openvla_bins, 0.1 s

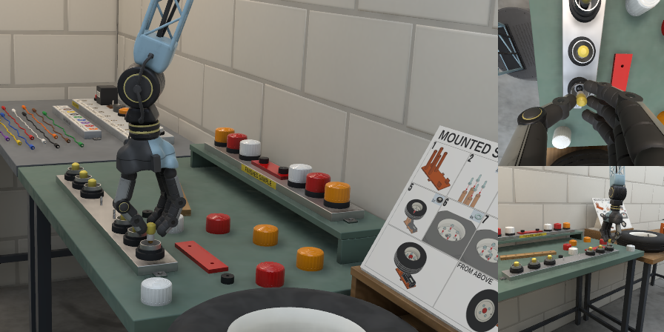R -196 111 1627, 2 96 28, 90 -14 41, 15, tips 0 -20 176, 30 13 177, 0 19 179, -30 13 177. Camera 1448, 5 -97 -24

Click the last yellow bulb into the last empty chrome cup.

128 133 129 128 128 128 1 128 128 128 128 128 128 128 128 128 128 128 128
